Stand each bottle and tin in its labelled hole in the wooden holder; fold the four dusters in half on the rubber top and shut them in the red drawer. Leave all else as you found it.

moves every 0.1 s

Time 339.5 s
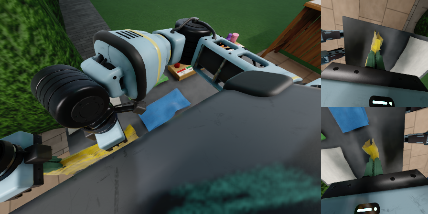C561 R468588271499600500552501415003e521545327 L431588250500600499449501586002e371542201 E469561

hold
hold
hold
hold
hold
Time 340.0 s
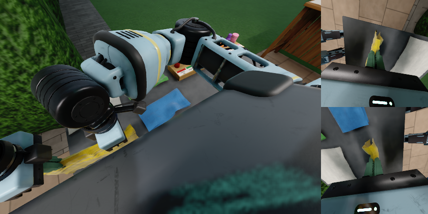C561 R468588271499600500552501415003e521545327 L431588250500600499449501586002e371542201 E469561

R500502501498500499500 L499502501498500499500
R499505503496500497500 L498505503496500498500
R497508506494500496500 L497508506494500496500
R496510507493500495500 L496511507492500495500
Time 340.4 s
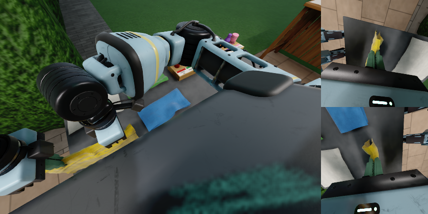C561 R468590273503600495552494415003e522548327 L430590251503600494449507586002e372544202 E469561

R494512509492500495500 L494513509491500495500
R493513511491500495500 L493513511492500495500
R492514513492500495500 L493514512492500495500
R492514513493500496500 L492514513492500496500
